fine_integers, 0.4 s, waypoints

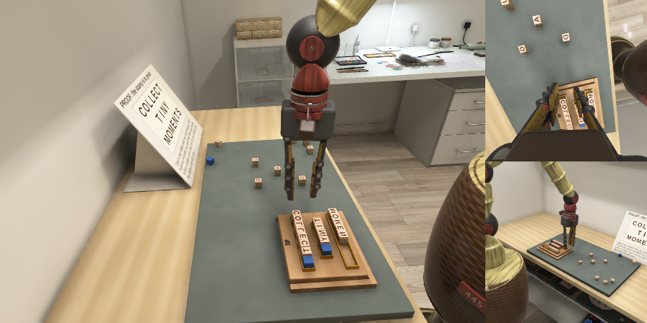R 419 -259 101, 1 1 -100, -86 52 0, 32. Camera 703 157 472, -30 -80 -53, -93 38 -5
41944,-25920,10114,-15376,27280,110,3194

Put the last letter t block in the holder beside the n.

44525,-42028,10303,-11987,29019,-32,3195
